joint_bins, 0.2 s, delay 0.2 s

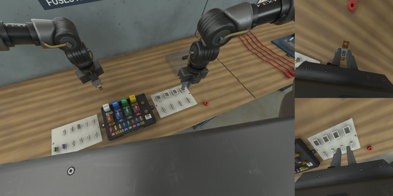R joints 107 38 -118 129 -69 0 -6, 415 -256 117, 0 0 -100, 7 -100 0, 18. L joints 98 24 -115 98 -68 4 13, 529 198 77, 1 0 -100, 49 -87 0, 18. Torso joints 745. Base. Camera 115 -10 602, 47 -8 -88, -16 -99 0

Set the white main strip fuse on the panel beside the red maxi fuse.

128 128 128 128 128 128 128 41 128 111 137 143 124 124 149 0 128 128 128 128
